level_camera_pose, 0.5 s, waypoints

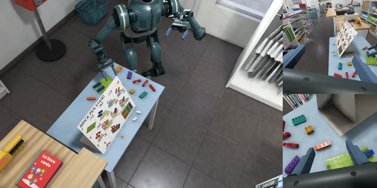R -151 1332 999, 44 70 -57, -80 1 -60, 72. L 281 1045 1135, -46 20 -86, -81 31 50, 110. Base. Camera 1447, 4 84 54, 100 -5 0
R462833500544570443420501440072 L570761534454520414419531550110 B500500500

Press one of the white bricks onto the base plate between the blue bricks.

B560564423
